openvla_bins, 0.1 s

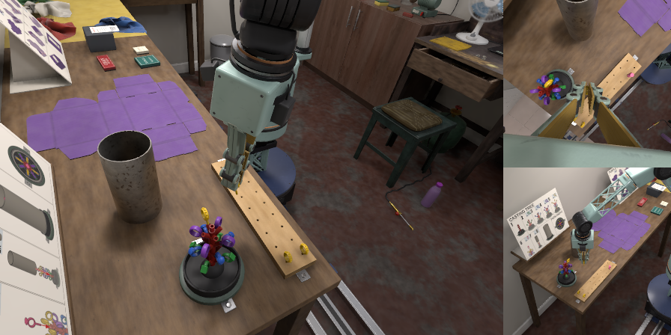R -36 18 587, -21 67 71, 44 -58 68, 6. Base. Camera 579, 8 -74 -67

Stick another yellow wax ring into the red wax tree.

121 128 118 126 122 114 0 128 128 128
